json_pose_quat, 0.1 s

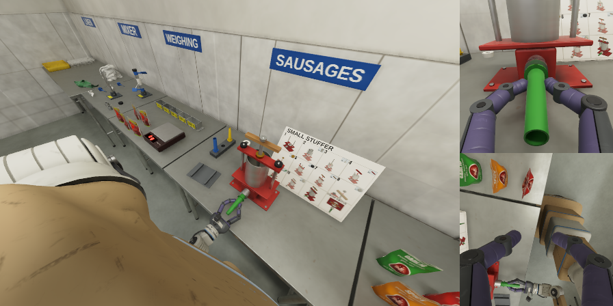R 292 -303 407, -1 0 -100, -99 -16 1, 38, tips 0 -27 146, 0 27 147. L 348 247 61, 100 0 -1, 0 -100 -1, 17, tips 0 17 146, 0 -17 146. Base. Head 40 45. Camera 75 52 730, 54 46 -71, 65 -76 0
{"right": {"position": [0.292, -0.303, 0.407], "rotation": [0.003, 0.761, -0.649, -0.003], "gripper": 0.038, "thumb": [0.000, -0.027, 0.146], "index": [0.000, 0.027, 0.147]}, "left": {"position": [0.348, 0.247, 0.061], "rotation": [0.002, -0.710, 0.002, -0.704], "gripper": 0.017, "thumb": [0.000, 0.017, 0.146], "index": [0.000, -0.017, 0.146]}, "base": [0.000, 0.000, 0.000], "head": [0.706, 0.787]}

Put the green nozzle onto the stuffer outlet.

{"right": {"rotation": [0.004, 0.761, -0.649, -0.003]}, "left": {"position": [0.354, 0.246, 0.061], "gripper": 0.002, "thumb": [0.000, 0.006, 0.141], "index": [0.000, 0.001, 0.138]}, "head": [0.706, 0.788]}
